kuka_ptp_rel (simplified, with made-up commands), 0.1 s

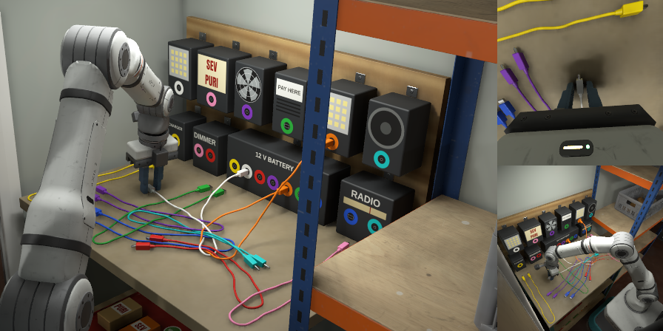R joints -37 32 91 7 51 -50, 523 376 14, 2 13 -99, 99 -12 0, 24. Torso joints 341. Camera -288 -744 667, 65 64 -40, 71 -70 4

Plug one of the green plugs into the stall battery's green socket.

PTP_REL {A1 0.12, A2 -0.67, A3 -0.89, A4 -0.31, A5 1.42, A6 1.71}
